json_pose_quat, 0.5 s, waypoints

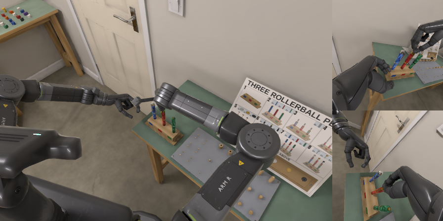R 539 -48 157, 2 1 -100, 90 43 2, 0, tips 16 43 124, 22 49 125, 7 46 123, -10 40 59, -21 40 54. L 534 92 82, -34 -75 -57, -91 42 -1, 29, tips 15 -25 125, 24 -69 126, 6 -69 126, -10 -40 66, -21 -39 59. Base. Camera 17 -259 868, 57 21 -79, 29 -96 -5
{"right": {"position": [0.539, -0.048, 0.157], "rotation": [0.004, 0.535, 0.845, 0.007], "gripper": 0.000, "thumb": [0.016, 0.043, 0.124], "index": [0.022, 0.049, 0.125], "middle": [0.007, 0.046, 0.123], "ring": [-0.010, 0.040, 0.059], "little": [-0.021, 0.040, 0.054]}, "left": {"position": [0.534, 0.092, 0.082], "rotation": [0.387, 0.477, -0.748, 0.252], "gripper": 0.029, "thumb": [0.015, -0.025, 0.125], "index": [0.024, -0.069, 0.126], "middle": [0.006, -0.069, 0.126], "ring": [-0.010, -0.040, 0.066], "little": [-0.021, -0.039, 0.059]}, "base": [0.000, 0.000, 0.000]}

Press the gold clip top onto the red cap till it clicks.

{"right": {"position": [0.538, -0.051, 0.159], "rotation": [0.001, 0.536, 0.844, -0.003], "thumb": [0.016, 0.048, 0.122], "index": [0.023, 0.046, 0.124], "middle": [0.006, 0.047, 0.124], "ring": [-0.010, 0.041, 0.061], "little": [-0.021, 0.040, 0.055]}, "left": {"position": [0.536, 0.091, 0.081], "rotation": [0.387, 0.477, -0.748, 0.251], "gripper": 0.030, "index": [0.023, -0.069, 0.126], "ring": [-0.010, -0.041, 0.066], "little": [-0.021, -0.040, 0.059]}}
